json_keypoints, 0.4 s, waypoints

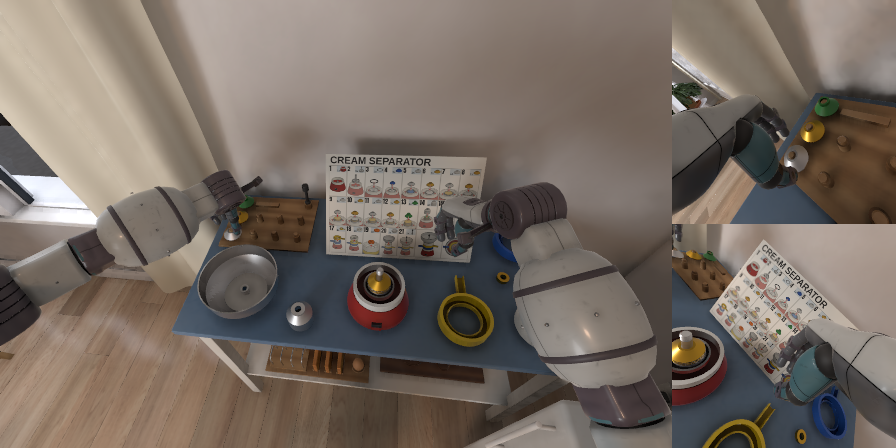R 586 -497 187, 0 0 -100, 99 16 0, 26, tips 21 35 153, 34 82 154, 9 81 154. L 820 99 73, 1 1 -100, -70 -71 -2, 58, tips 21 -19 153, 34 -97 154, 9 -97 154. Base. Camera 147 -222 810, 65 -1 -76, -8 -99 -6
{"right": {"points": [586.3, -496.8, 306.9, 562.8, -500.6, 187.0, 608.7, -493.3, 186.8], "thumb": [21.0, 34.6, 153.3], "index": [33.6, 81.5, 154.3], "middle": [8.5, 81.4, 154.5]}, "left": {"points": [818.6, 97.2, 193.4, 792.7, 71.1, 72.6, 847.7, 126.7, 74.1], "thumb": [21.5, -18.6, 153.2], "index": [34.2, -97.0, 154.2], "middle": [8.9, -97.4, 154.5]}, "base": [0.0, 0.0, 0.000]}

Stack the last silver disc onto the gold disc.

{"right": {"points": [586.2, -497.0, 306.3, 562.6, -500.8, 186.4, 608.6, -493.4, 186.2], "thumb": [21.2, 34.3, 152.6], "index": [33.4, 82.2, 154.3], "middle": [8.5, 82.0, 154.7]}, "left": {"points": [820.7, 96.7, 150.2, 794.8, 71.0, 29.4, 850.0, 126.3, 31.1], "thumb": [21.6, -18.3, 153.2], "index": [34.2, -97.2, 154.2]}}
